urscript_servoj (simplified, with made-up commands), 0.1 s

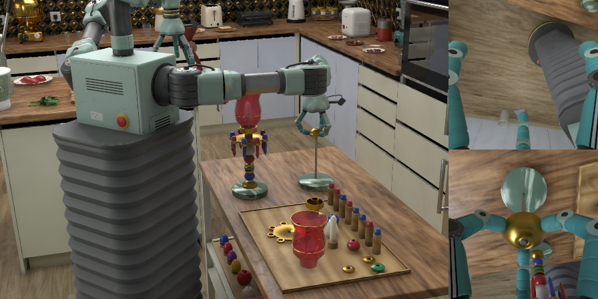R joints 89 50 -95 78 -121 101 -6, 565 -376 197, 2 -1 -100, -100 -5 -2, 46, tips 0 -30 134, 27 15 133, -26 15 133. L joints 117 33 -86 104 -109 127 -61, 432 135 448, 0 0 -100, 0 -100 0, 142, tips 0 82 147, 71 -41 147, -71 -41 147. Torso joints 494. Base. Camera -1266 -1237 883, 77 53 -34, 55 -83 -4
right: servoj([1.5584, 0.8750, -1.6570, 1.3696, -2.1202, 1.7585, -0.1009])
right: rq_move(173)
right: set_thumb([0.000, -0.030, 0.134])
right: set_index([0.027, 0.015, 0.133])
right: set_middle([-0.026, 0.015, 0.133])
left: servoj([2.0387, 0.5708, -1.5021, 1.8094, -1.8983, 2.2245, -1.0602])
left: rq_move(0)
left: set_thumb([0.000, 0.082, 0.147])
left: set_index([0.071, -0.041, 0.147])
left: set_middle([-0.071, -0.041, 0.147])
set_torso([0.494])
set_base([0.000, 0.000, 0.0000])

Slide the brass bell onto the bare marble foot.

right: servoj([1.5403, 0.8914, -1.6325, 1.3760, -2.1007, 1.7298, -0.0989])
right: rq_move(200)
right: set_thumb([0.000, -0.019, 0.128])
right: set_index([0.014, 0.006, 0.127])
right: set_middle([-0.014, 0.008, 0.127])
left: servoj([2.0389, 0.5710, -1.5017, 1.8103, -1.8982, 2.2246, -1.0596])
